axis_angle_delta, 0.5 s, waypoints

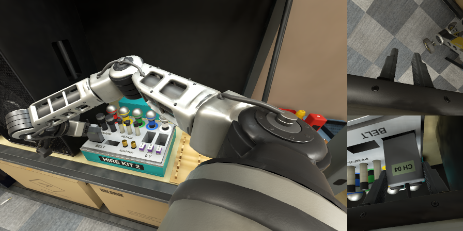R 579 -238 980, 23 -67 -70, 95 32 0, 58. L 263 421 1051, 19 -18 -97, -69 -73 0, 26. Base. Head -58 37. Camera 86 -74 1341, 42 -68 -60, -85 -53 0

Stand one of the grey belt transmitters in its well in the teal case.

right position: 0.0 0.0 -4.4; rotation: 0.00 0.00 1.00 0.5; gripper: 4.8
left rotation: -0.42 0.87 -0.28 0.1
base: 0.0 0.0 0.0
head: 0.1 0.0
